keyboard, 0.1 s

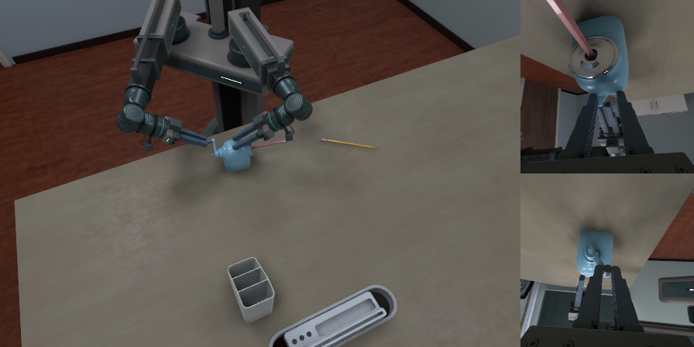R -184 854 744, 77 61 18, -24 1 97, 12. L -75 852 737, -79 61 -5, 6 0 -100, 27. Camera 958, 0 81 58, 100 0 0

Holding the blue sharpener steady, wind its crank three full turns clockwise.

R> d3 r3 s10 l1 x12 L> x1
